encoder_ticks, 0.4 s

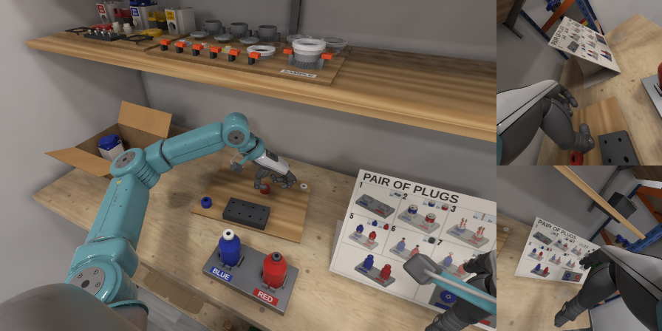R joints 116 21 -51 100 70 -113 66, 491 -75 342, 9 11 -99, 99 6 10, 96, tips 15 -12 123, 21 106 124, 4 106 125. L joints 103 70 -72 100 95 -73 0, 532 339 161, -1 0 -100, -86 51 1, 25, tips 16 -19 107, 17 -75 107, 6 -43 74. Torso joints 246. Base. Camera 202 -31 668, 42 64 -65, 84 -55 0
3366,2289,1464,3181,2847,763,2802,96,15,-12,123,21,106,124,4,106,125,3218,2843,1230,3181,3128,1213,2048,25,16,-19,107,17,-75,107,6,-43,74,246,0,0,2048

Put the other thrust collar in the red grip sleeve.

3362,2290,1463,3184,2846,765,2803,96,15,-12,123,21,106,124,4,106,125,3216,2710,1185,2974,2992,1254,2157,25,16,-19,107,17,-75,107,6,-43,74,248,0,0,2048
